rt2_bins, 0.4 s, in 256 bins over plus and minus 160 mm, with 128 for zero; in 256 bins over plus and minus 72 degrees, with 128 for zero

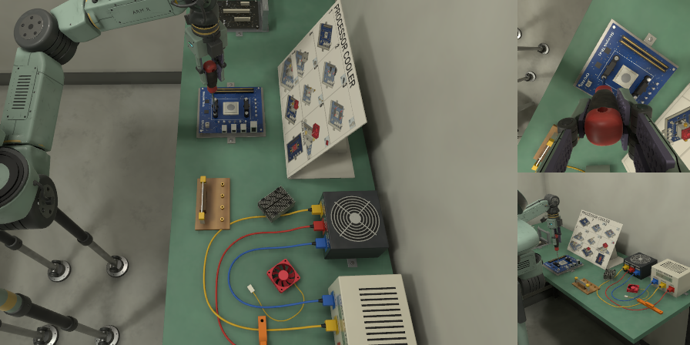R 600 370 994, 0 -1 -100, 85 53 0, 31. Camera 668 -338 1745, 5 48 -87, 100 -4 3

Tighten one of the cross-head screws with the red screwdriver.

0 128 129 128 128 128 40 207
